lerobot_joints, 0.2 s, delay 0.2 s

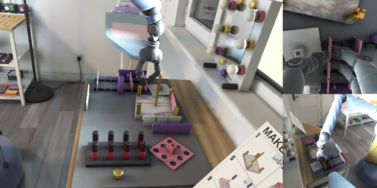R joints -39 120 4 90 -52 25 -25, 643 -765 824, -3 3 -100, -71 70 4, 0, tips 0 -11 176, 15 9 178, -15 10 178. Torso joints 608. Base. Camera -219 -1343 1337, 71 49 -50, 61 -78 11
{"j1.pos": -38.6, "j2.pos": 120.0, "j3.pos": 4.3, "j4.pos": 90.4, "j5.pos": -52.2, "j6.pos": 24.6, "j7.pos": -25.3, "grip.pos": 0, "thumb_x.pos": 0.0, "thumb_y.pos": -11.3, "thumb_z.pos": 176.1, "index_x.pos": 15.2, "index_y.pos": 9.3, "index_z.pos": 178.0, "middle_x.pos": -15.2, "middle_y.pos": 9.8, "middle_z.pos": 177.7, "t1.pos": 608.2, "forward.pos": 0.0, "left.pos": 0.0, "turn_left.pos": 0.0}

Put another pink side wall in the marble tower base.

{"j1.pos": -26.4, "j2.pos": 118.7, "j3.pos": -3.0, "j4.pos": 92.7, "j5.pos": -58.2, "j6.pos": 26.0, "j7.pos": -28.0, "grip.pos": 0, "thumb_x.pos": 0.0, "thumb_y.pos": 5.2, "thumb_z.pos": 168.3, "index_x.pos": 15.2, "index_y.pos": -4.0, "index_z.pos": 171.8, "middle_x.pos": -15.2, "middle_y.pos": -2.3, "middle_z.pos": 172.3, "t1.pos": 608.2, "forward.pos": 0.0, "left.pos": 0.0, "turn_left.pos": 0.0}
